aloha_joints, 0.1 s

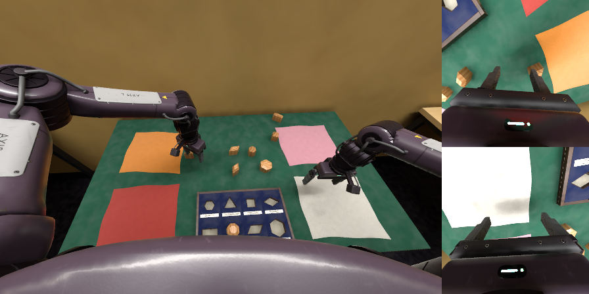R joints 77 81 -97 108 -72 -8 116, 378 -401 909, 0 0 -100, 0 100 0, 110. L joints 97 24 -121 90 -62 6 124, 497 117 914, 0 0 -100, 52 85 0, 64. Torso joints 802. Base. Head 0 54. Camera 129 -2 1503, 58 0 -82, 0 -100 0
[1.698, 0.418, -2.105, 1.574, -1.086, 0.110, 2.171, 0.59, 1.339, 1.422, -1.688, 1.888, -1.250, -0.139, 2.016, 1.00, 0.802, 0.000, 0.000, 0.000, 0.001, 0.951]

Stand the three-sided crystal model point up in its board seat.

[1.678, 0.401, -2.120, 1.413, -1.082, 0.171, 2.067, 0.61, 1.338, 1.422, -1.688, 1.888, -1.249, -0.139, 2.016, 1.00, 0.803, 0.000, 0.000, 0.000, -0.001, 0.950]
